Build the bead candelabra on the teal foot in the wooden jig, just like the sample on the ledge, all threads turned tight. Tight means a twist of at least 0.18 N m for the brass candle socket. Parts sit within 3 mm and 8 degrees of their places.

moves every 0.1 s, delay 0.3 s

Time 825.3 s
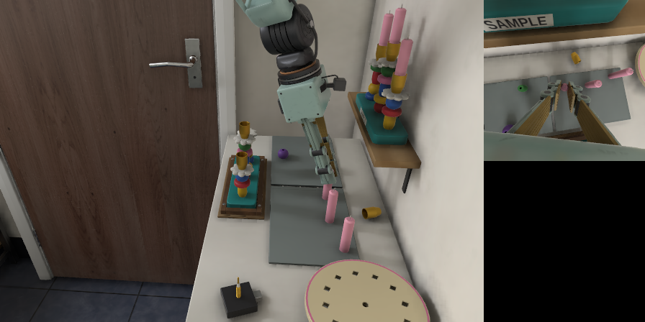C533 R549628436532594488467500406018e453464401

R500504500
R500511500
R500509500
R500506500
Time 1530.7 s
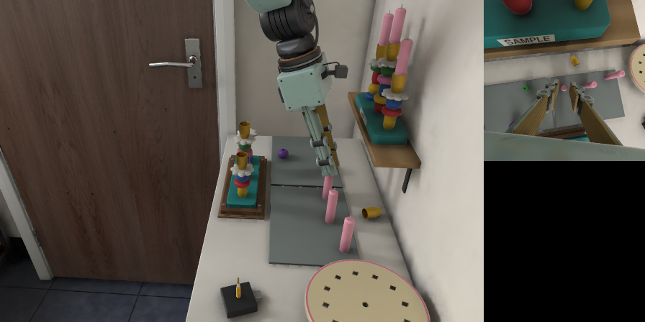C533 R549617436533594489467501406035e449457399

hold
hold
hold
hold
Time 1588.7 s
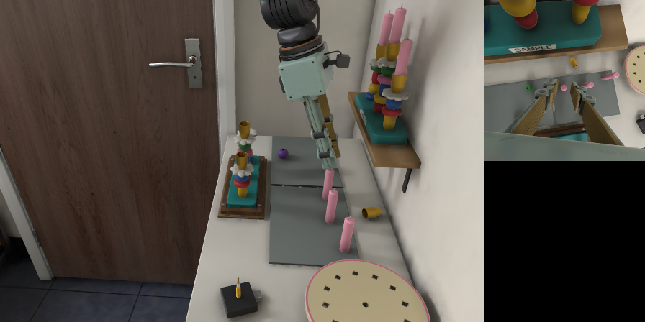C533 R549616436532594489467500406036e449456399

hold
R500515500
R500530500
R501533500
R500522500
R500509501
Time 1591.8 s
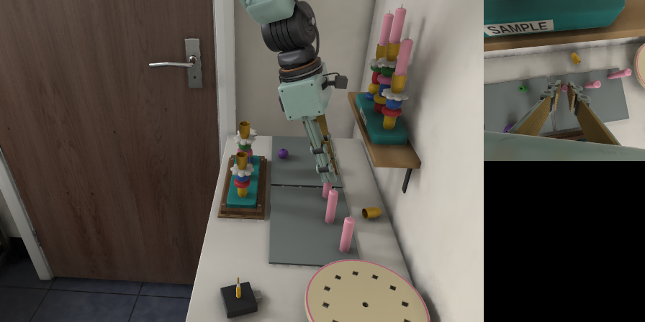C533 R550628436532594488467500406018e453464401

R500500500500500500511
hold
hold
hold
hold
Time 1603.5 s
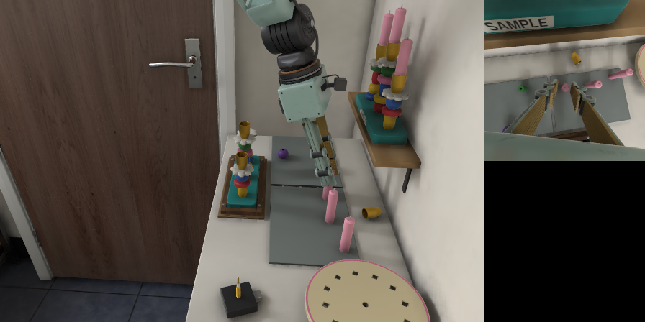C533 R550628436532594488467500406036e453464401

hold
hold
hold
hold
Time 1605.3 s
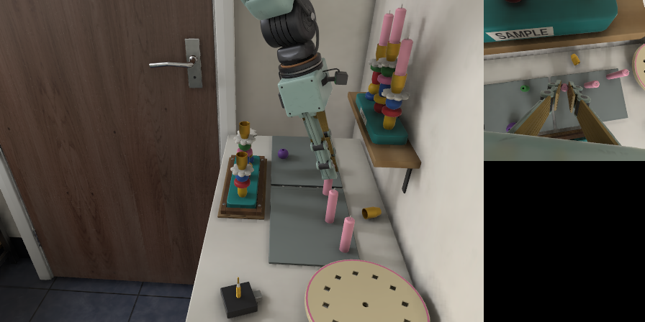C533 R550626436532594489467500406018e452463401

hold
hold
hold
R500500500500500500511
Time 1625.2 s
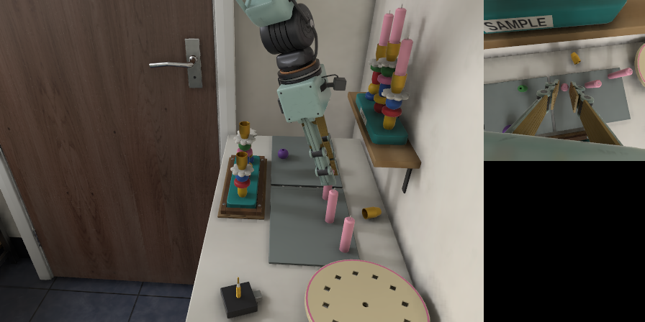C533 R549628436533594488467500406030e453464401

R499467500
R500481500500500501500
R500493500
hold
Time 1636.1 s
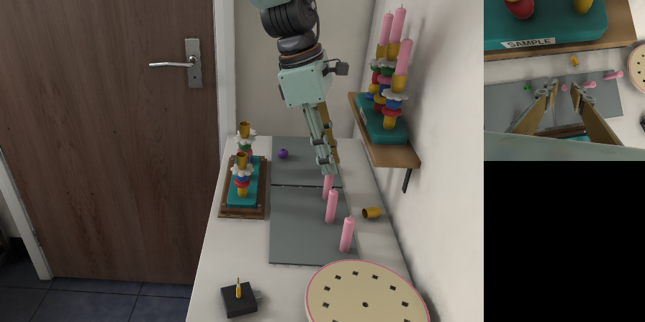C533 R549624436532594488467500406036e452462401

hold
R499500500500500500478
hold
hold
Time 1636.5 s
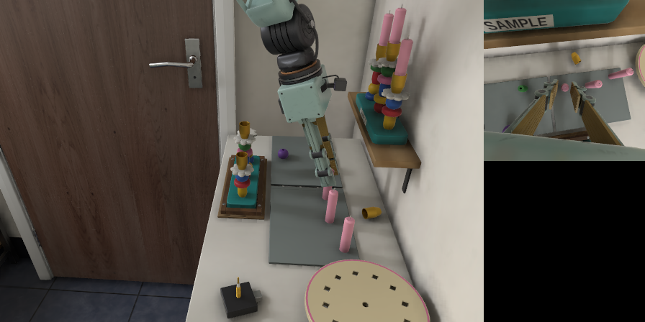C533 R550628436532594489467500406036e453464401

hold
hold
hold
R500500500500500500493
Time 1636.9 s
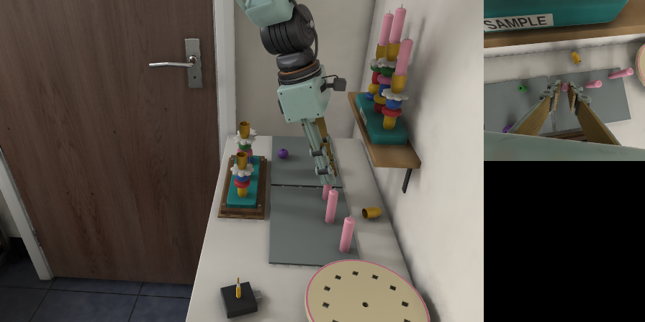C533 R549628436532594489467500406019e453464401

R500500500500500500504
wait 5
R500491500
R500484500
R500490500
R501504500
R501512500
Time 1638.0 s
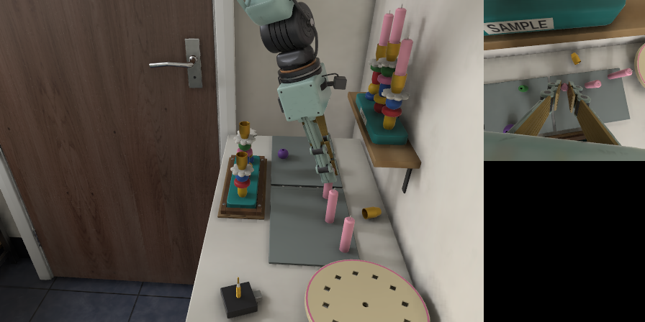C533 R549625436533594489467500406018e452462401

R500509500
R500506501
hold
hold
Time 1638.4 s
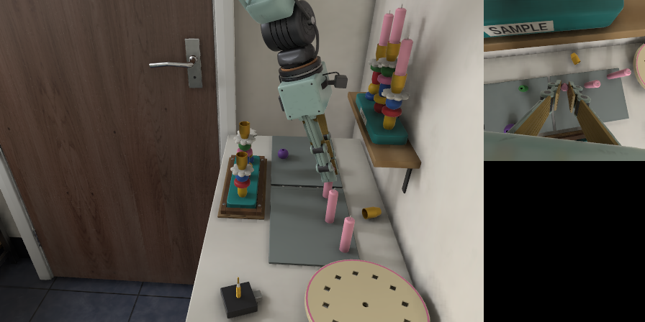C533 R550627436532594489467500406018e453464401

hold
R500500500500500500511
hold
hold
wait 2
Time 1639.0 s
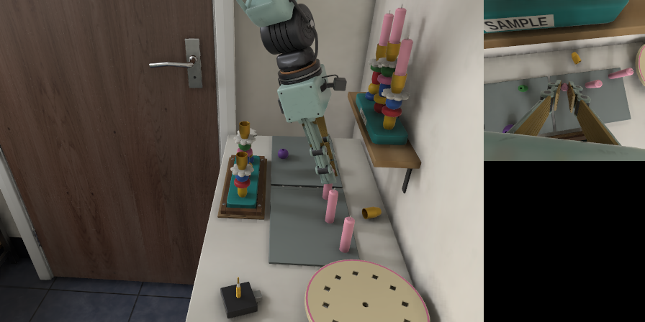C533 R550628436532594489467500406018e453464401

hold
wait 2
R500483499
R499467499500500500506
R499466500
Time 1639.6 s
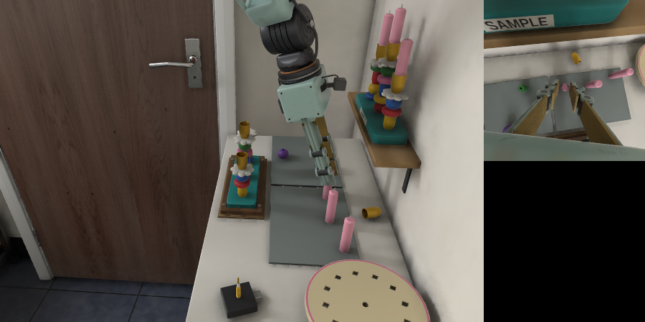C533 R550628436532594489467500406030e453464401

R500481500
R501494500
hold
hold
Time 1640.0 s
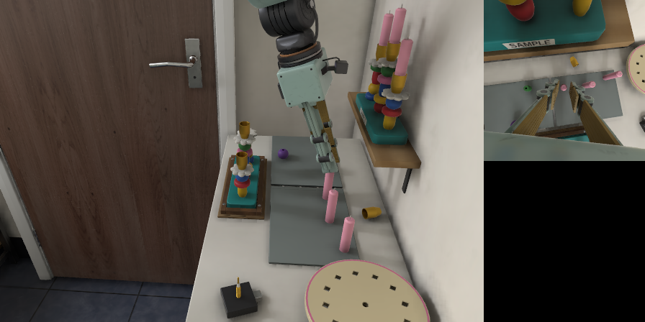C533 R549617436533594489467500406036e449457399

R500500500
hold
hold
hold
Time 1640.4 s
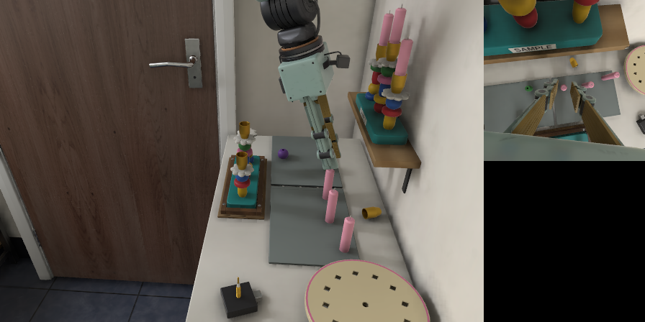C533 R549616436532594489467500406036e449456399

R500516500
R500530500
R501533500
R500522500
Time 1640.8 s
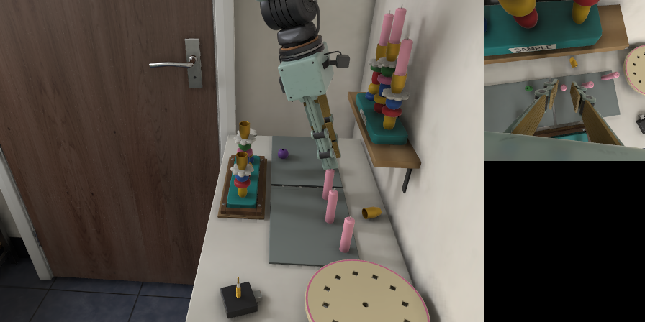C533 R549620436532594489467500406036e449458399

R500510500
hold
hold
R500500500500500500478
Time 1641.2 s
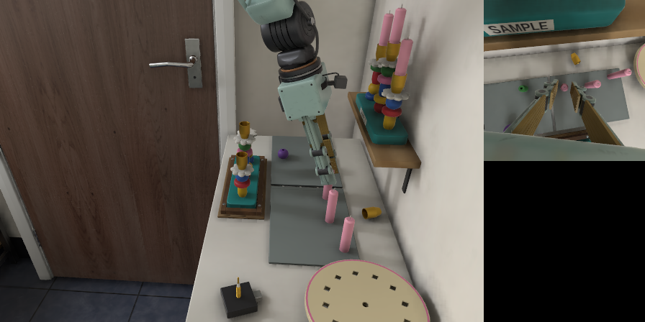C533 R550628436532594488467500406036e453464401

hold
hold
hold
hold
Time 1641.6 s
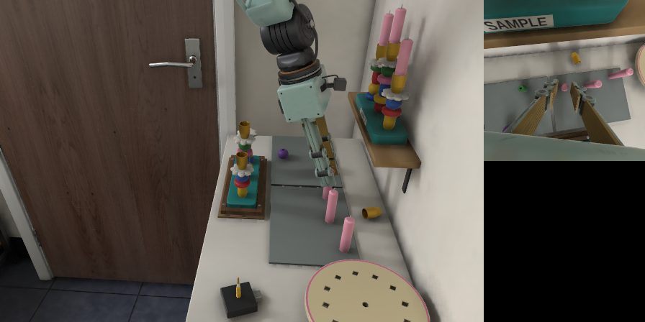C533 R550628436532594488467500406032e453464401

hold
hold
R500500500500500500493
R500500500500500500504
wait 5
R500491500
R500484500
R499490500
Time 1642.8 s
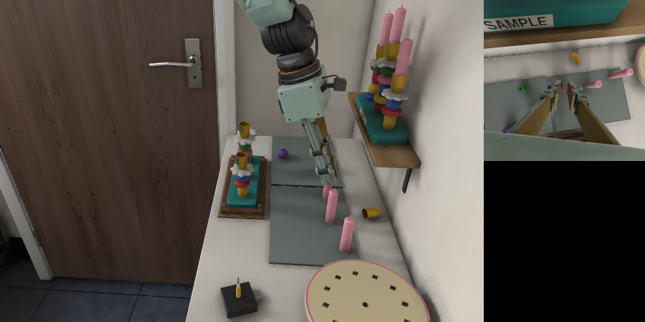C533 R550628436532594488467500406018e453464401

R500504500
R501512500
R500510500
R500506500
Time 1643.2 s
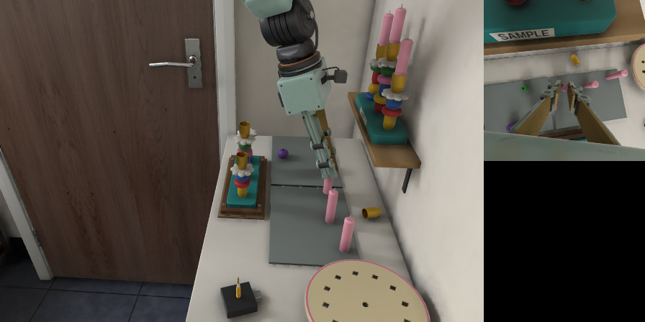C533 R549624436532594489467500406018e452462401

hold
hold
hold
R500501500500500500511
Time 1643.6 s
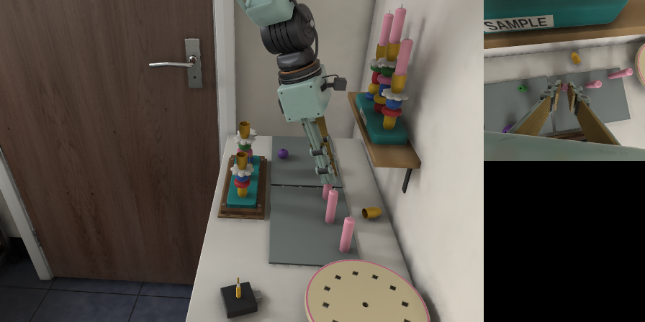C533 R550628436532594488467500406018e453464401

hold
R500500500
hold
hold
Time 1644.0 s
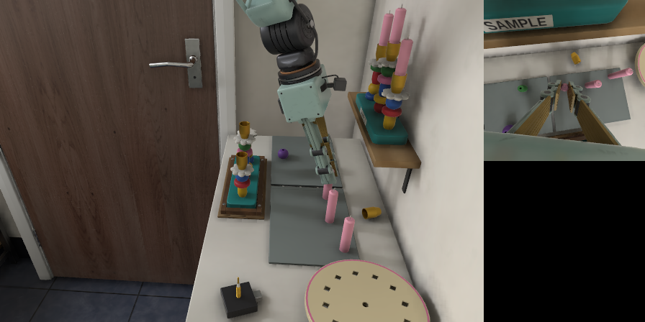C533 R550628436532594488467500406023e453464401

hold
hold
hold
hold
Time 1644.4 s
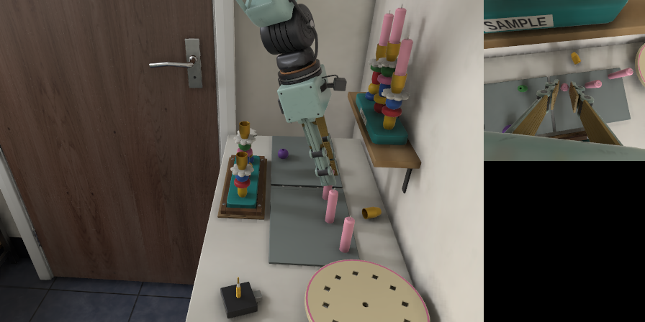C533 R550628436532594488467500406030e453464401

hold
hold
hold
R500483500
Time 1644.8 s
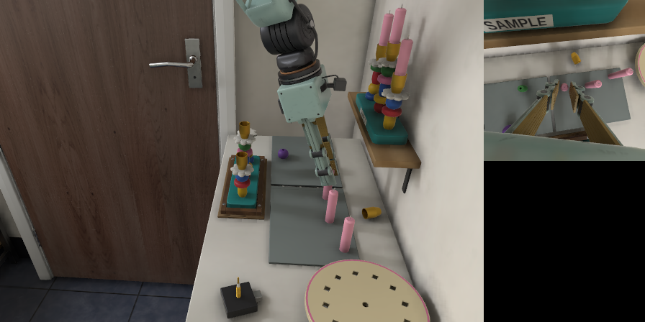C533 R550628436532594488467500406030e453464401

R500467500500500500506
R499466500
R500480500
R500494500500500501500
R500497500
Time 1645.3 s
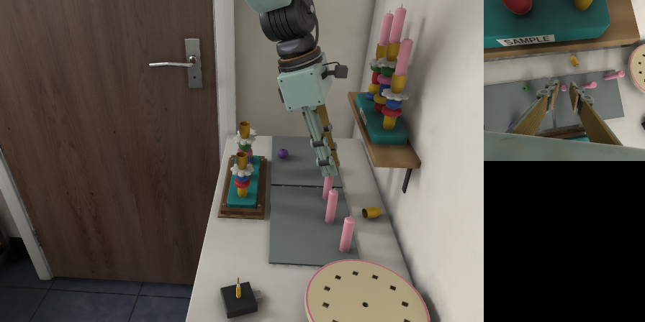C533 R549617436533594489467500406033e449457399

hold
hold
hold
hold
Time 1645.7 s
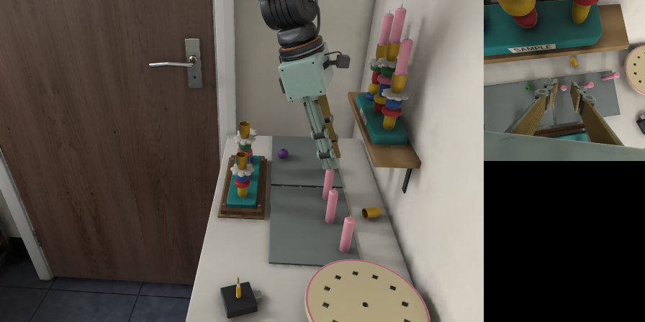C533 R549616436532594489467500406036e449456399

R500515500
R500530500
R501533500
R500522500
R500509501
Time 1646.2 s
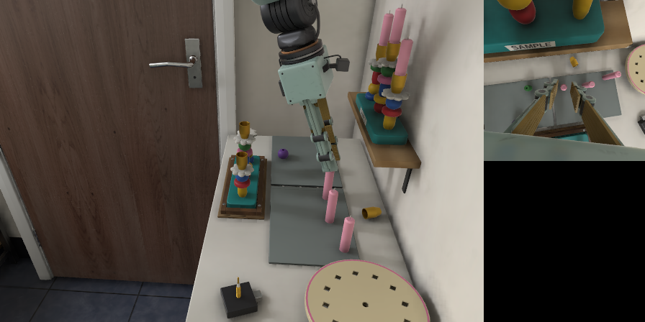C533 R549622436532594489467500406036e451460400

hold
hold
R500500500500500500478
hold
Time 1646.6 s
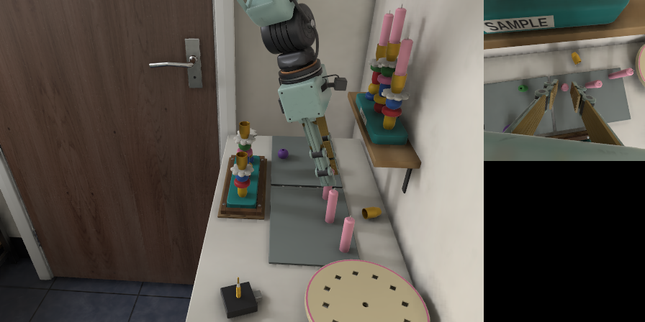C533 R550628436532594489467500406036e453464401

hold
hold
hold
hold
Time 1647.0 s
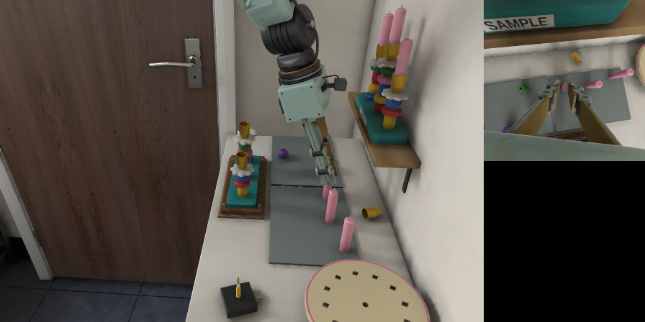C533 R550628436532594489467500406019e453464401

R500500500500500500493
R500500500500500500504
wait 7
R500491500
R500484499
R499490499
R500504500
R500512500
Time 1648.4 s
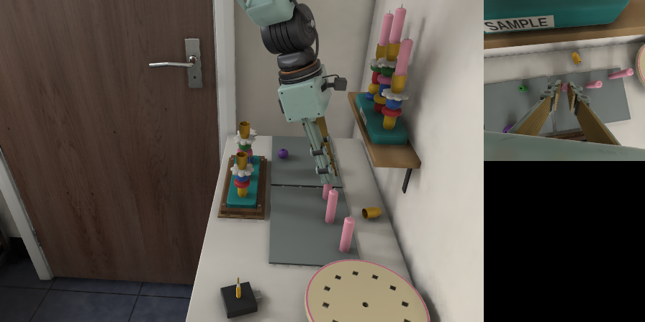C533 R550626436532594489467500406018e452462401

R500510500
R500506500
hold
hold
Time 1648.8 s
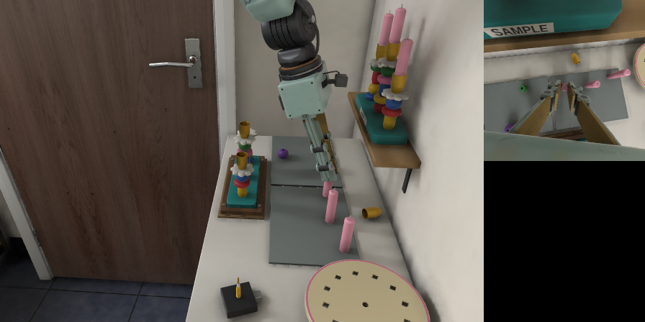C533 R549627436532594489467500406018e453464401

R500500500
R500501500500500500511
hold
hold
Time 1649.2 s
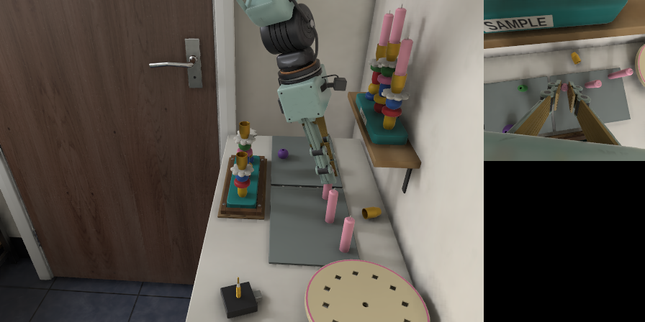C533 R549628436532594489467500406018e453464401

hold
hold
hold
hold
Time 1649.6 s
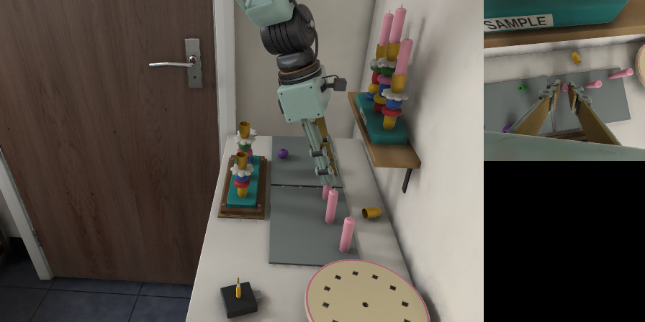C533 R549628436532594489467500406030e453464401

hold
hold
hold
hold
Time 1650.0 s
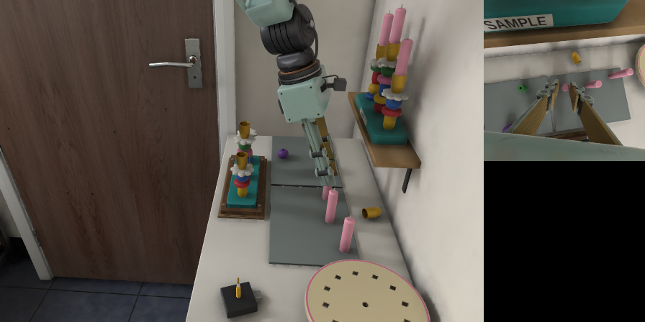C533 R549628436532594489467500406030e453464401

hold
hold
hold
hold
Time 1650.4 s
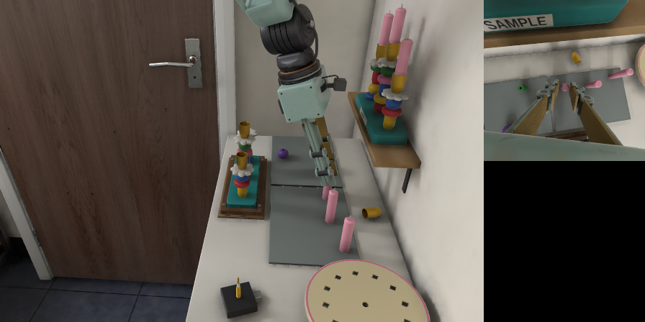C533 R549628436532594489467500406030e453464401

R500483500
R500467500500500500506
R499466500
R500480500
R500493500
hold
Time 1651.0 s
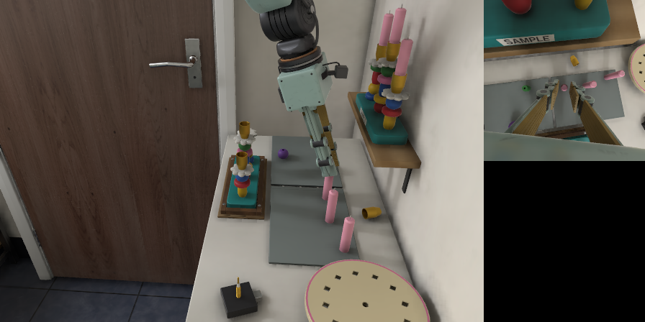C533 R549617436533594489467501406036e449457399

hold
hold
hold
hold
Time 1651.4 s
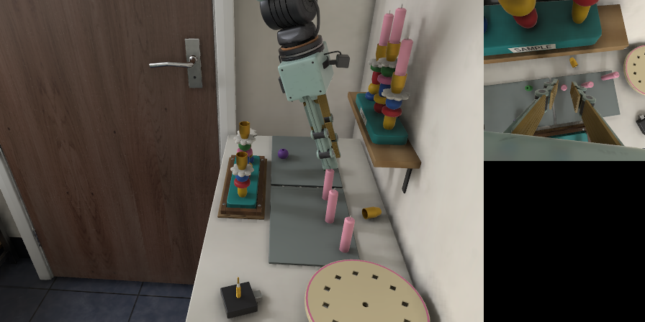C533 R549616436532594489467500406036e449456399

R501516500
R501530500
R501533500
R499522499
R500510500
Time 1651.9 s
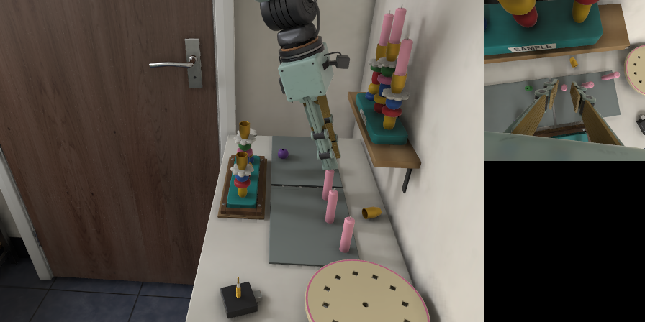C533 R550622436532594489467500406036e451460400

hold
hold
R499499500500500500478
hold
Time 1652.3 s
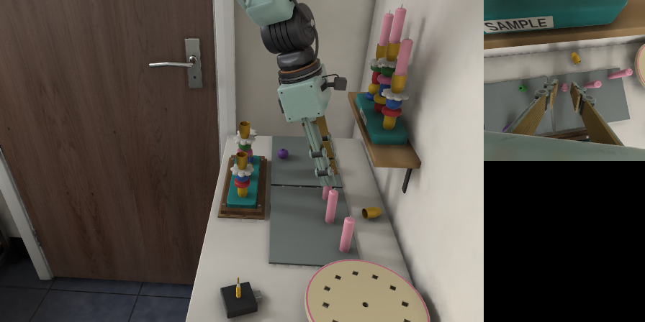C533 R550628436532594489467500406036e453464401

R500500500
hold
hold
hold
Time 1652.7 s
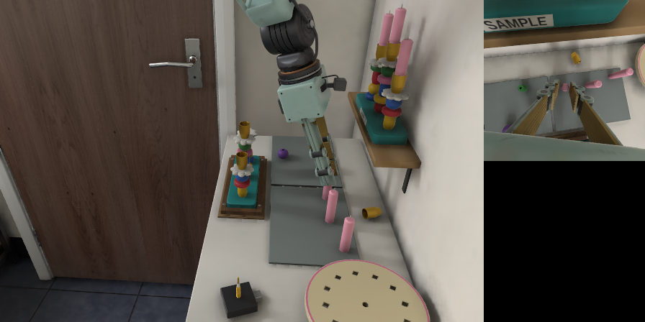C533 R549628436532594489467500406019e453464401

R500500500500500500493
R500500500500500500504
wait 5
R500491500
R500484500
R499490500
R500504500
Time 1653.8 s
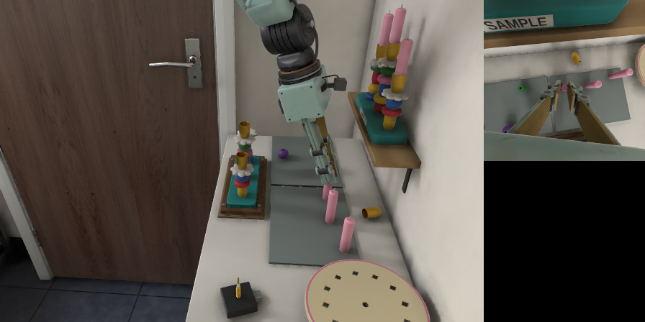C533 R550627436532594489467500406018e452463401

R501512500
R500510500
R500506500
hold
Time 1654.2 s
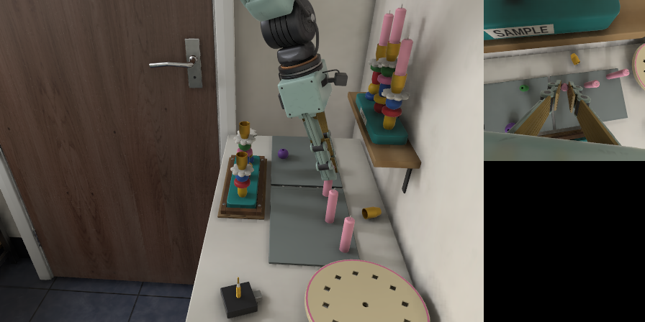C533 R549627436532594488467500406018e452463401

hold
R500500500500500500511
hold
hold
hold
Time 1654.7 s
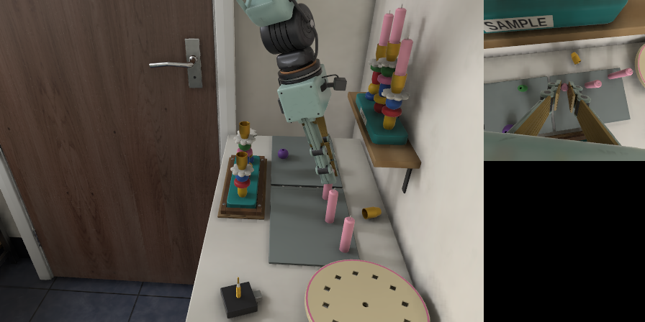C533 R549628436532594489467500406018e453464401

hold
hold
hold
R500483500
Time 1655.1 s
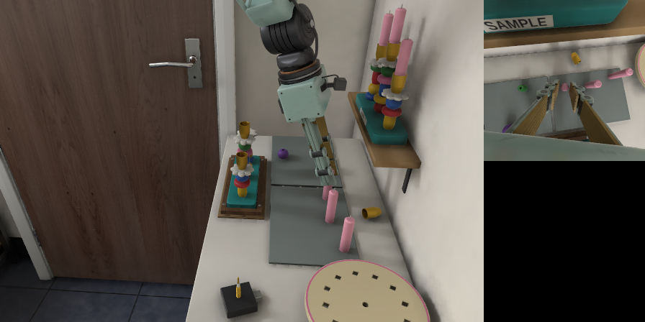C533 R549628436532594489467500406030e453464401

R500468500500500500506
R499467500
R500481501
R500493500
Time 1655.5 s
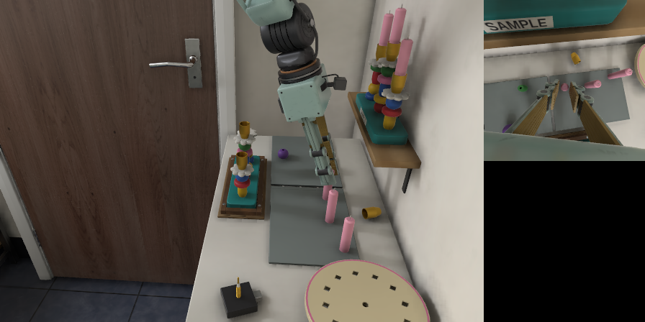C533 R549621436533594489467500406030e450460400

hold
hold
hold
hold
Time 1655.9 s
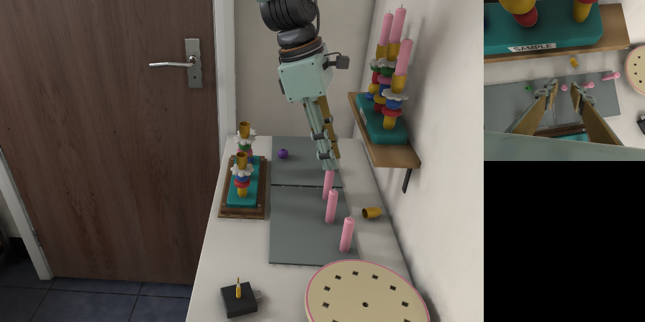C533 R549616436532594489467500406036e449456399

hold
R501515500
R501529500
R501533500
R499522499
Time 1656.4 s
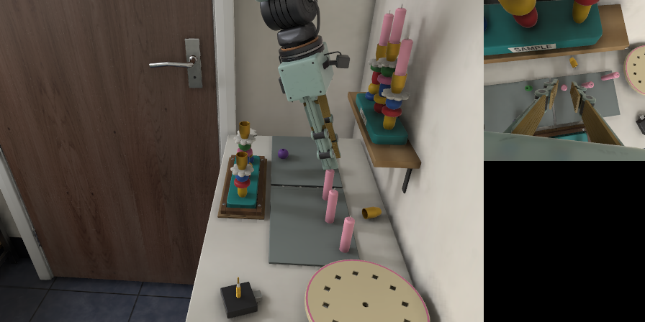C533 R549616436532594489467500406036e450458399

R500510500
hold
hold
R499499499501500500478
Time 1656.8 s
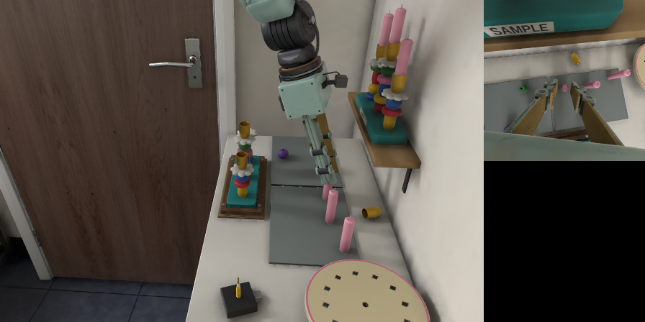C533 R550627436532594488467500406036e453464401

hold
hold
hold
R500501500
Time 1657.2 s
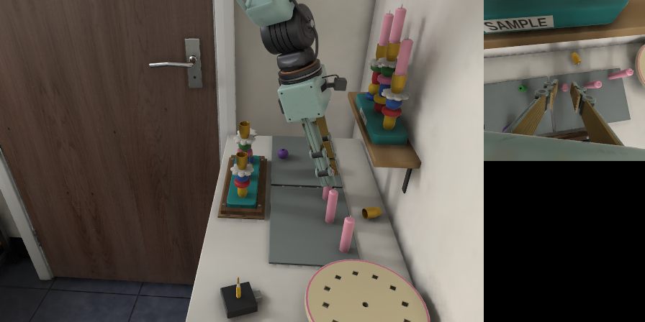C533 R550628436532594489467500406034e453463401

hold
R500501500499500500493
R500501500499500500504
hold
hold
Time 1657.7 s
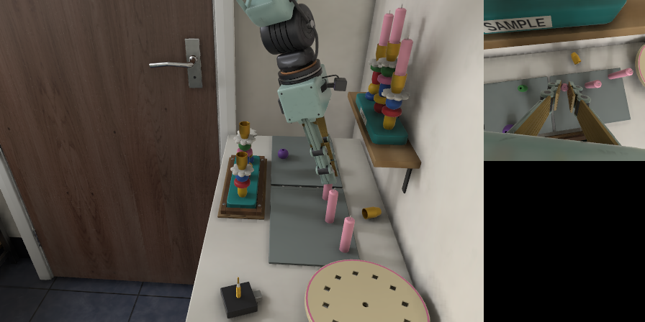C533 R550628436532594489467500406018e453464401

hold
hold
R500493500500501500500
R500487500
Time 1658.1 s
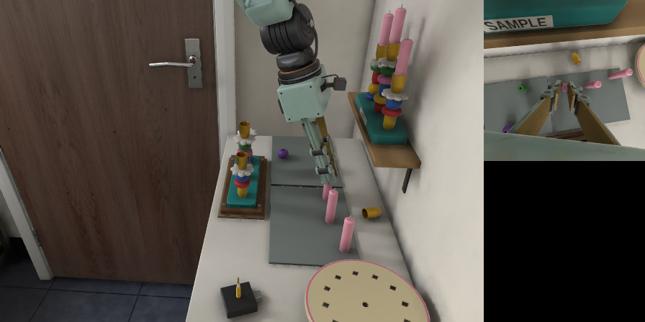C533 R550628436532594489467500406018e453464401

R500491500
R501502501
R501509501
R500508501
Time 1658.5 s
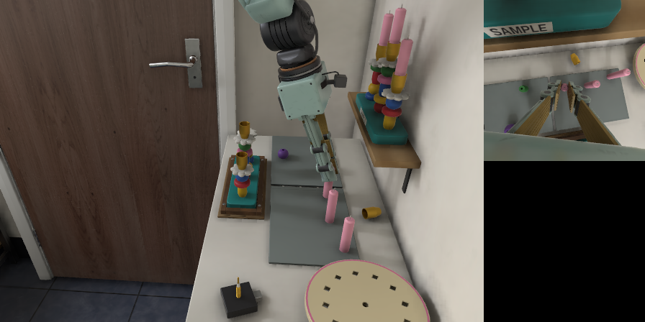C533 R549624436532594489466500406018e452462400

R500505500
hold
hold
R500500500
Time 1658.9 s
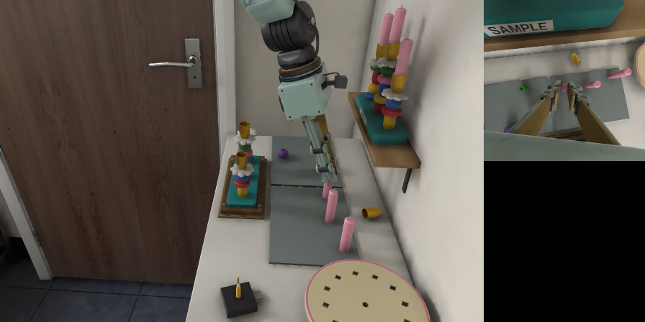C533 R550627436532594488466500406018e453464401

R500501500500500500511
hold
hold
hold
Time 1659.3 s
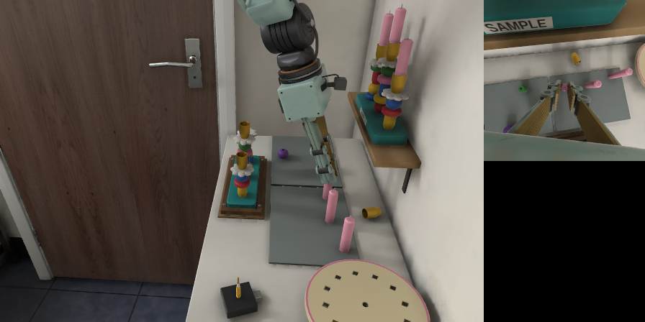C533 R550628436532594489466500406018e453464401

hold
hold
hold
R500483500
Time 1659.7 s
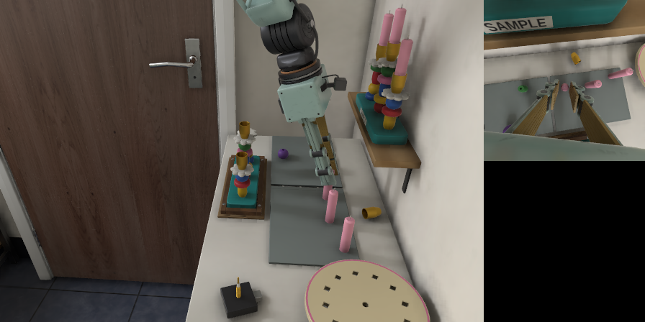C533 R550628436532594489466500406030e453464401

R500468500500500500506
R499467500
R500481500
R500493500
